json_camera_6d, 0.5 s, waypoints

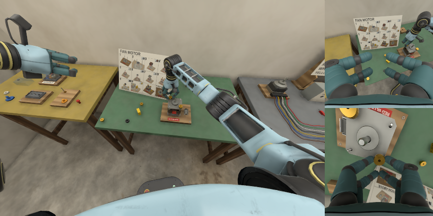R 49 -84 698, -1 61 79, -98 16 -13, 20, tips 19 -17 131, 19 19 131, -19 7 128, -19 -8 128. L -302 -152 375, 35 -24 90, 90 34 -26, 24, tips 19 20 109, 19 -20 109, -19 -20 109, -19 20 109. Base. Camera 1443, 0 -61 -79
{"right": {"position": [0.049, -0.084, 0.698], "rotation": [0.201, 0.779, -0.594, -0.980, 0.156, -0.127], "gripper": 0.020, "thumb": [0.019, -0.017, 0.131], "index": [0.019, 0.019, 0.131], "middle": [-0.019, 0.007, 0.128], "ring": [-0.019, -0.008, 0.128]}, "left": {"position": [-0.302, -0.152, 0.375], "rotation": [0.244, -0.909, -0.339, 0.904, 0.340, -0.260], "gripper": 0.024, "thumb": [0.019, 0.020, 0.109], "index": [0.019, -0.020, 0.109], "middle": [-0.019, -0.020, 0.109], "ring": [-0.019, 0.020, 0.109]}, "base": [0.000, 0.000, 0.000]}

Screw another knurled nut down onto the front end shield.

{"right": {"position": [0.054, -0.085, 0.699], "rotation": [-0.095, 0.790, -0.606, -0.996, -0.078, 0.053], "gripper": 0.023, "thumb": [0.019, -0.020, 0.131], "index": [0.019, 0.021, 0.131], "middle": [-0.019, 0.010, 0.128], "ring": [-0.019, -0.009, 0.128]}, "left": {"position": [-0.302, -0.153, 0.376], "rotation": [0.244, -0.910, -0.336, 0.904, 0.339, -0.262], "gripper": 0.024, "thumb": [0.019, 0.020, 0.109], "index": [0.019, -0.020, 0.109], "middle": [-0.019, -0.020, 0.109], "ring": [-0.019, 0.021, 0.109]}, "base": [0.000, 0.000, -0.001]}
